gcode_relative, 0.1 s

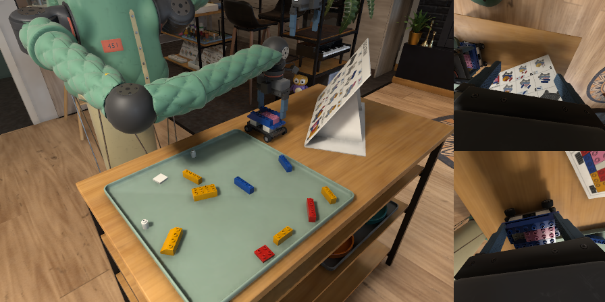R 545 355 82, 0 0 -100, 100 9 0, 95. L 438 600 300, 0 0 -100, 0 100 0, 110. Base. Camera 1260 -322 558, -69 46 -55, 57 82 -3

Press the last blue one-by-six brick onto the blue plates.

T1 G91 G1 X0.1 Y0.7 Z-1.2 A0.0 B0.0 C0.0 S84.7
